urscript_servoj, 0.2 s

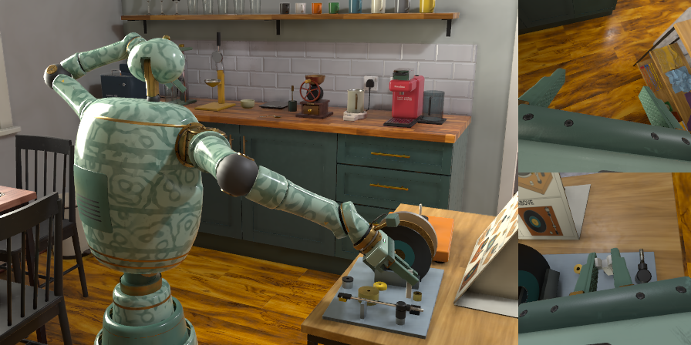R joints 91 123 -110 102 39 -36 -91, 249 -773 104, 42 -65 -64, -84 -54 0, 20. L joints 30 113 21 127 -91 81 7, 410 320 442, 66 -16 -73, -24 -97 -1, 110. Torso joints 282. Base. Camera -886 -1412 724, 68 68 -28, 71 -71 -1
servoj([1.5877, 2.1417, -1.9266, 1.7797, 0.6769, -0.6353, -1.5812]) # right
rq_move(208) # right
servoj([0.5167, 1.9749, 0.3619, 2.2109, -1.5817, 1.4221, 0.1277]) # left
rq_move(0) # left
set_torso([0.282])
set_base([0.000, 0.000, 0.0000])

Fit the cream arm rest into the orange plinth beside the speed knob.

servoj([1.5003, 2.1345, -1.7540, 1.8003, 0.8515, -0.7105, -1.6655]) # right
rq_move(255) # right
servoj([0.5170, 1.9751, 0.3622, 2.2099, -1.5807, 1.4227, 0.1264]) # left
